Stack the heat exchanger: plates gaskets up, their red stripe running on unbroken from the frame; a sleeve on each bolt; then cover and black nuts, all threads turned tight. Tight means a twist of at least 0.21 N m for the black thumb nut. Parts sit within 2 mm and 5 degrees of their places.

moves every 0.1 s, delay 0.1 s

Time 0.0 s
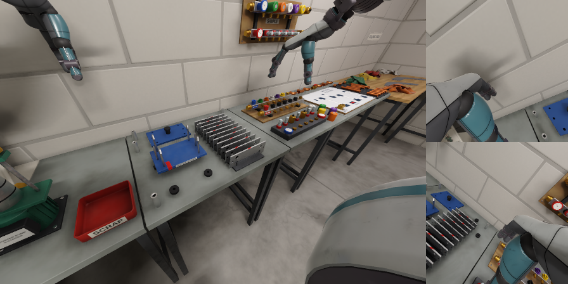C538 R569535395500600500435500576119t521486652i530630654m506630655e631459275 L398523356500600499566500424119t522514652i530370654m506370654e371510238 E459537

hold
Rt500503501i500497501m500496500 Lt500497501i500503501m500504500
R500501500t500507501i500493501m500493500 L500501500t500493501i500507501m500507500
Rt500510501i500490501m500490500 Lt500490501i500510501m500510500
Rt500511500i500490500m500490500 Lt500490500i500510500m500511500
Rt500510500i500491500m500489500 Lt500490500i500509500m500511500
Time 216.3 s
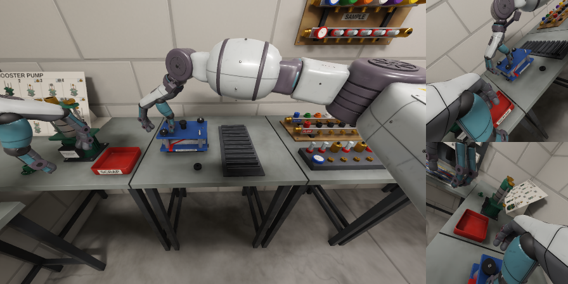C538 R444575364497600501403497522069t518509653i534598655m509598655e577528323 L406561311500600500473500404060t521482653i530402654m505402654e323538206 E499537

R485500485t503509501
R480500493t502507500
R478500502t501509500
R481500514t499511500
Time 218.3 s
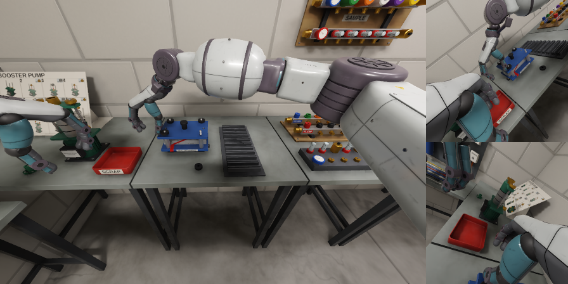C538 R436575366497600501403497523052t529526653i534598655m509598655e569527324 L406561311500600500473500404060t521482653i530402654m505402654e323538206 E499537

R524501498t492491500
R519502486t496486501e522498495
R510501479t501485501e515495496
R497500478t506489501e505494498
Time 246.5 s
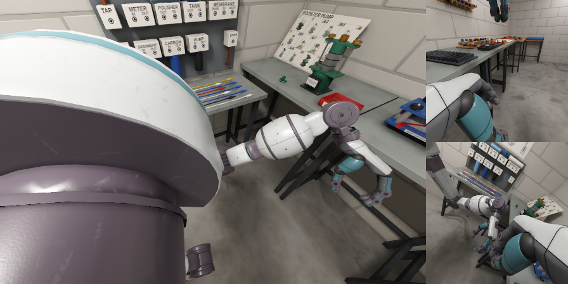C549 R629555260500600500468500595000t522550653i533564655m508563654e598520135 L603612290481585451412508547060t521482653i530402654m505402654e502636333 E580549

R500505500e504522502 L500505500e498501507
R500511500e506535504 L500511500e496503513
R501516500e507541505 L500515500500500501500e496508514
R501520500e507545506 L500519500e497513514
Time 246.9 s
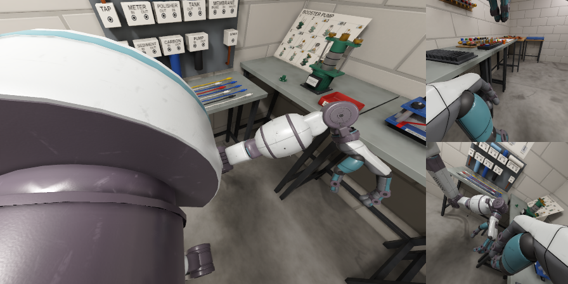C549 R628556260500600501468500595000t522550653i533564655m508563654e599527136 L603613290481585451412507547060t521482653i530402654m505402654e500635336 E580549

R501523500e507547506 L501522500e496516513
R501527500500500501500e507548506 L500527500e494518512
R501526500e506544506 L500525500e495519510
R500522500e506538505 L500522500e498519509
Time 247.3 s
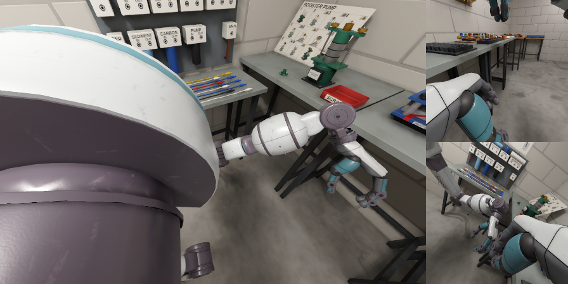C549 R625557260499600501468499595000t522550653i533564655m508563654e600542138 L600614289480585451412506547060t521482653i530402654m505402654e495633342 E580549

R500519501e506534505 L500520500e500519509
R500522500e506536505 L500523500e499520509
R500522500e506535504 L500522500e500520508
R500521500e506533504 L500521500e500520508
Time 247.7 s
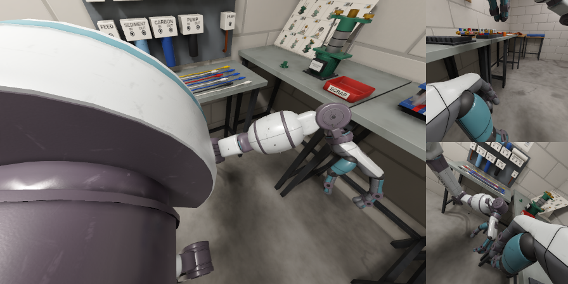C549 R623556259499600501468499595000t522550653i533564655m508563654e599544139 L597613289480585451412507547060t521482653i530402654m505402654e492630344 E580549

R500521500e506533505 L500521500e500520508
R500521500e507533505 L500520500e501520508
R500521500e507532504 L501520500e501520508
R500520500e507531504 L501520500e501520508
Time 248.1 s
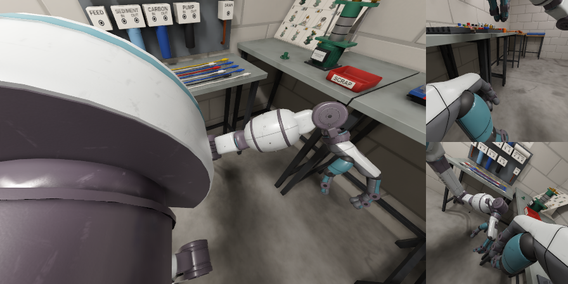C549 R619554258499600500468499595000t522550653i533564655m508563654e598548140 L593612288480585451412507547060t521482653i530402654m505402654e488627347 E580549

R500520500e507531505 L500520500e501520508
R500520500e507532505 L500520500e500519508
R500519500e506530505 L500519500e501518508
R500519500e506529505 L500519500e501518507
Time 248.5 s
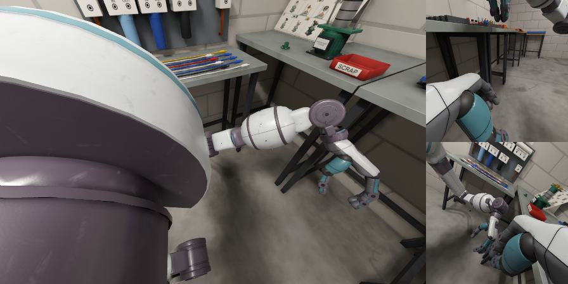C549 R615552258499600500468499595000t522550653i533564655m508563654e597551141 L590609287480585451412507547060t521482653i530402654m505402654e485625350 E580549

R499519500e506529505 L500519500e500518508
R499520500e506529505 L500520500e500517508
R500519500e505529505 L500519500e499516508
R500518500e505528505 L500518500e499515508
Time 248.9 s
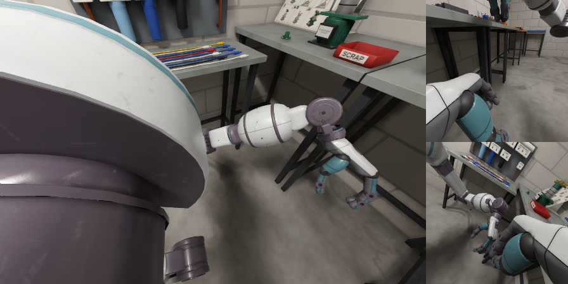C549 R612550257499600501468499595000t522550653i533564655m508563654e596556142 L586608287480585451412507547060t521482653i530402654m505402654e481623354 E580549

R499518500500500499500e505527505 L500518500e498514508
R499518500e504527505 L500518500e497512509
R499517500e503526506 L500517500e497510509
R500514500e503523506 L500515500500500499500e497508509
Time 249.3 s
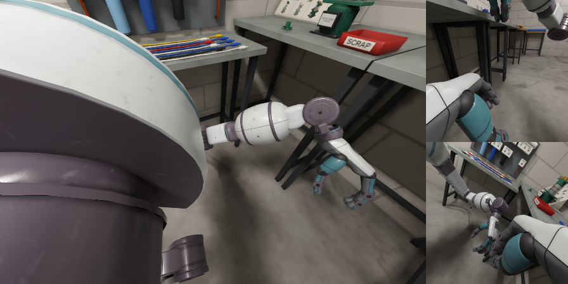C549 R609550257500600501468500595000t522550653i533564655m508563654e595557143 L584607286480585451412507547060t521482653i530402654m505402654e479619356 E580549

R500511500e502520507 L500512500e497505509
R499507500e501515506 L499507500e497500508
R499504500e500508505 Le498497505
hold
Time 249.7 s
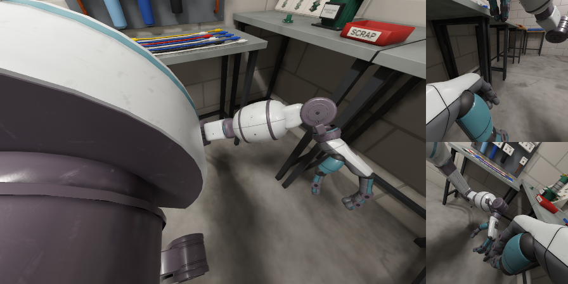C549 R608550256500600501468500595000t522550653i533564655m508563654e595561146 L583607286481585451412507547060t521482653i530402654m505402654e476616360 E580549

L500501500
hold
hold
R500500500 Li500499501
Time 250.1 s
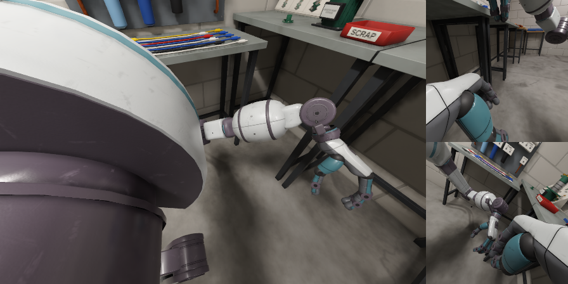C549 R608550256500600500468500595000t522550653i533564655m508563654e595562146 L583607286481585451412508547060t521482653i530402654m505402654e476616360 E580549

Lt500506502i499493502m500510496
Lt500516502i496482502m501526481
Lt500524500i493479500m502537459
Lt500521498i493482497m503531448
Lt500515497i496487496m502516466
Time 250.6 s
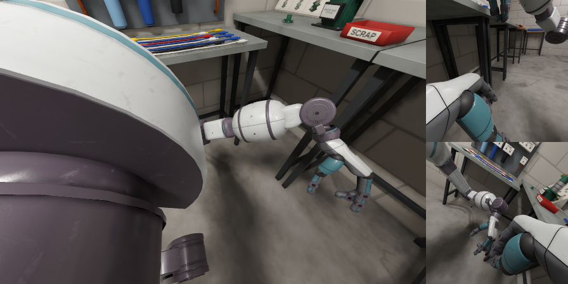C549 R608550256500600500468500595000t522550653i533564655m508563654e595562146 L583607286481585451412508547074t521503654i524380656m507437622e476616360 E580549

Lt500508498
Lm500501493
hold
L500501501501500501500t500494502i499503501
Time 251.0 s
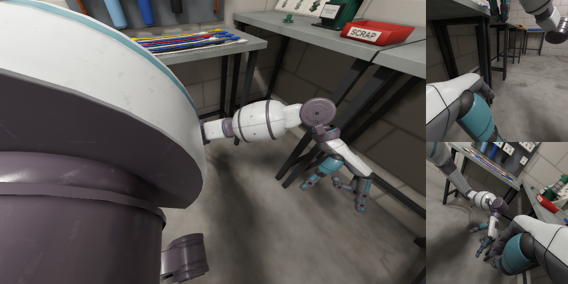C549 R608550256500600500468500595000t522550653i533564655m508563654e595562146 L583607286481585451412508547083t521514652i522374654m508446597e476616360 E580549

L499507506503499502500t500490502i499506501
L498515513505497504500t500489501i500509500
L497526522509495507500t500490500i500509499
L496534530512494509500t500491499
